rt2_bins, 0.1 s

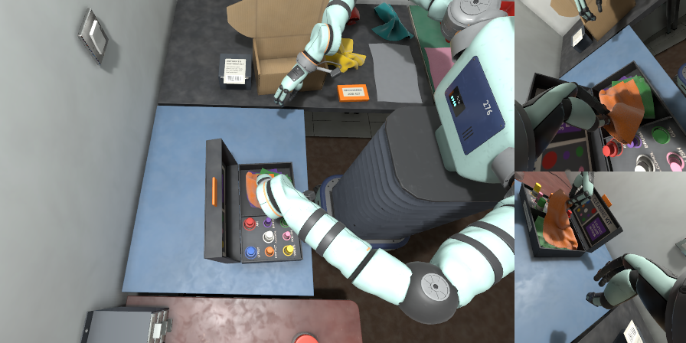R 494 -156 161, 11 8 -99, 82 56 13, 22, tips 13 22 104, 18 57 105, 4 56 105. L 557 149 145, -7 18 -98, -35 92 20, 0, tips 12 -32 104, 18 -41 105, 4 -34 103. Base. Camera 601 379 870, -2 -39 -92, -100 1 2

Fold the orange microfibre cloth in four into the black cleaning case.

0 128 128 128 128 128 128 183 128 128 128 128 128 128 128 128 128 128 123 126 134 131 126 254 128 128 128 128 128 128 128 128 128 128 128 128
